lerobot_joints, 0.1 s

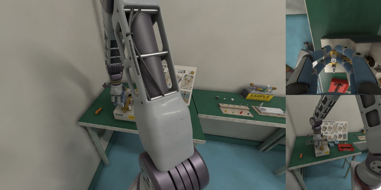R joints 24 27 115 1 39 35, 731 -195 918, -1 2 -100, 49 -87 -3, 9, tips 18 -13 147, 18 12 147, -18 13 147, -18 -13 147. Torso joints 403. Base. Head -50 37. Camera 270 123 1388, 51 -62 -60, -77 -64 0
{"j1.pos": 24.1, "j2.pos": 27.2, "j3.pos": 114.8, "j4.pos": 1.5, "j5.pos": 39.1, "j6.pos": 35.1, "grip.pos": 7, "thumb_x.pos": 18.3, "thumb_y.pos": -12.5, "thumb_z.pos": 146.7, "index_x.pos": 18.4, "index_y.pos": 12.3, "index_z.pos": 146.5, "middle_x.pos": -18.4, "middle_y.pos": 13.4, "middle_z.pos": 146.8, "ring_x.pos": -18.4, "ring_y.pos": -12.8, "ring_z.pos": 147.0, "t1.pos": 402.7, "forward.pos": 0.0, "left.pos": 0.0, "turn_left.pos": 0.0, "pan.pos": -50.4, "tilt.pos": 36.8}

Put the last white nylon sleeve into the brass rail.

{"j1.pos": 24.1, "j2.pos": 27.7, "j3.pos": 115.0, "j4.pos": 1.5, "j5.pos": 38.4, "j6.pos": 35.1, "grip.pos": 7, "thumb_x.pos": 18.3, "thumb_y.pos": -12.2, "thumb_z.pos": 146.8, "index_x.pos": 18.4, "index_y.pos": 12.2, "index_z.pos": 146.8, "middle_x.pos": -18.4, "middle_y.pos": 2.4, "middle_z.pos": 142.8, "ring_x.pos": -18.4, "ring_y.pos": -3.1, "ring_z.pos": 143.1, "t1.pos": 402.7, "forward.pos": -0.1, "left.pos": 0.1, "turn_left.pos": 0.0, "pan.pos": -50.4, "tilt.pos": 36.8}
